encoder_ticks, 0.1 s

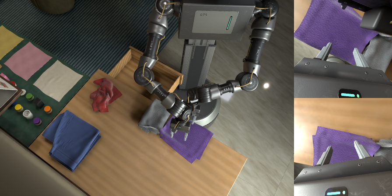R joints 61 19 -84 75 -62 -42 -34, 609 -148 891, 38 -2 -93, -22 -97 -6, 69. L joints 54 -6 -86 73 -61 -55 134, 498 -101 887, 40 -15 -90, -25 -97 5, 69. Torso joints 894. Base. Camera 1170 -261 2482, -45 -5 -89, -6 100 -3
2746,2264,1092,2903,1342,1567,1663,69,2667,1985,1072,2882,1353,1423,3575,69,894,0,0,2048

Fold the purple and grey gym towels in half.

2744,2215,1105,2825,1308,1541,1730,70,2684,2049,1002,2952,1467,1441,3477,70,894,0,0,2048
